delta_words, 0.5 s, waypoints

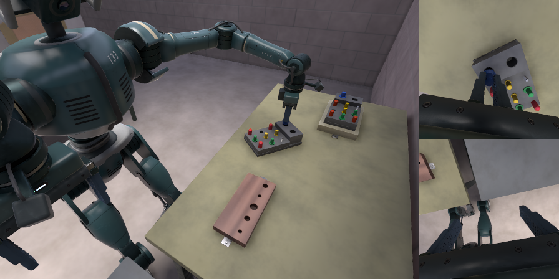R -229 306 174, 0 100 0, -54 0 -84, 110. L 277 497 711, 0 100 1, -35 1 -94, 15. Base. Camera 582, -3 64 77, 100 5 0

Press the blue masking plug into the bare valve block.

R right 0 L down 22 tipaway 0 close 15 B500500500
